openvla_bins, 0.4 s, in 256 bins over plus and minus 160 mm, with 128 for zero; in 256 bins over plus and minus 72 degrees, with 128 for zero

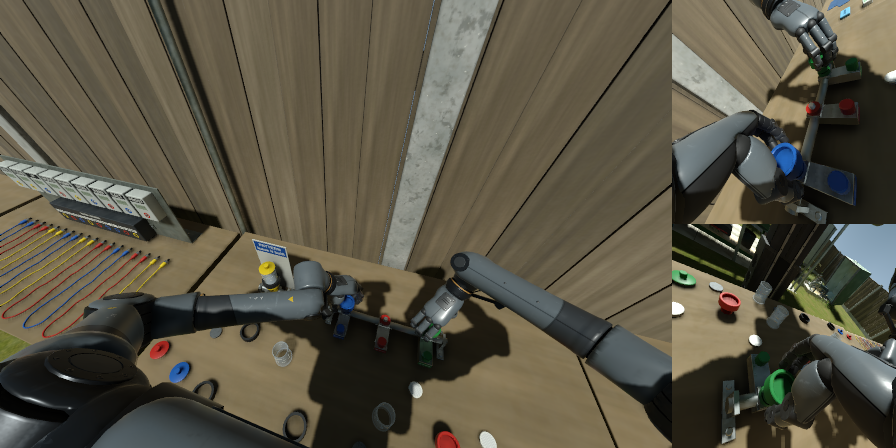R 284 304 658, -1 72 69, -84 38 -40, 58, tips 17 9 124, 27 84 125, 6 84 125, -16 84 121. L 32 254 715, 0 74 67, -88 32 -35, 58, tips 17 -9 124, 27 -84 125, 6 -84 125, -16 -84 121. Base. Camera 775, 0 -73 -68

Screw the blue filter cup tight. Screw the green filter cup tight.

127 127 129 129 69 73 154 128 128 128 128 128 128 128 128 128 128 128 128 128 129 129 128 69 73 155 128 128 128 128 128 128 128 128 128 128 128 128 128 128 128
